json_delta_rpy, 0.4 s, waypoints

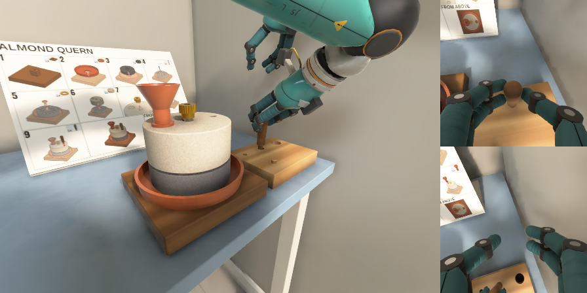R 730 -17 1021, 51 35 -78, 55 -83 -1, 34, tips 0 -26 146, 12 24 146, -12 25 147. L 618 -29 899, 61 44 -66, 58 -82 0, 17, tips 0 17 145, 12 -17 146, -12 -17 147. Base. Head 8 22. Camera 195 13 1005, 92 13 -37, 14 -99 0

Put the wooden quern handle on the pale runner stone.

{"right": {"position": {"x": 0.0, "y": -0.1, "z": -0.1}, "thumb": {"thumb_x": 0.0, "thumb_y": -0.7, "thumb_z": -0.3}, "index": {"index_x": 0.0, "index_y": -0.1, "index_z": -0.4}, "middle": {"middle_x": 0.0, "middle_y": 0.2, "middle_z": -0.5}}, "left": {"position": {"x": -76.9, "y": 66.4, "z": 121.7}, "rotation": {"roll": -0.3, "pitch": 0.7, "yaw": 10.3}, "grip": 0.02, "thumb": {"thumb_x": 0.0, "thumb_y": -8.7, "thumb_z": -2.9}, "index": {"index_x": 0.0, "index_y": 6.8, "index_z": -2.0}, "middle": {"middle_x": 0.0, "middle_y": 6.2, "middle_z": -1.9}}, "base": {"forward": 0.1, "left": 0.0, "turn_left": 0.0}}
